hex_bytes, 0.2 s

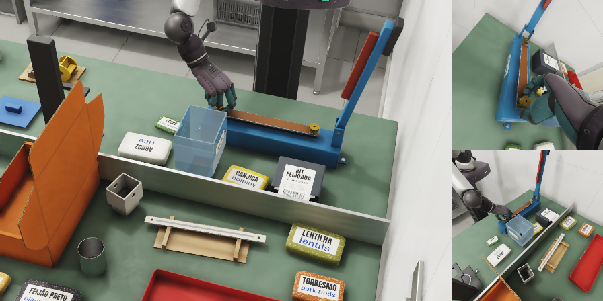R 20 1129 1290, 2 100 -1, 81 -2 -58, 35, tips 15 22 124, 23 71 125, 6 72 125, -10 40 66, -21 39 59. Base. Camera 2055, 3 71 70, 100 -4 0

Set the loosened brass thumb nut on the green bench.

7FF800808800800800A30800800800800800800800800800800800800800800800800800800
